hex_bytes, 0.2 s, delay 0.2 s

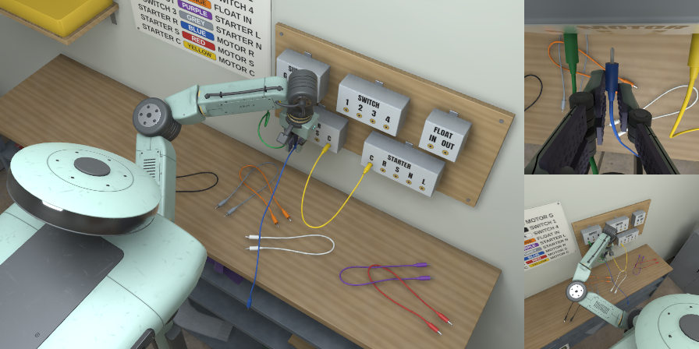R 72 1153 1057, -3 98 21, 82 14 -55, 11. Base. Camera 1410, -1 77 64, 100 1 0

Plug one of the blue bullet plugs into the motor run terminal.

800800800800800800FFF800800800
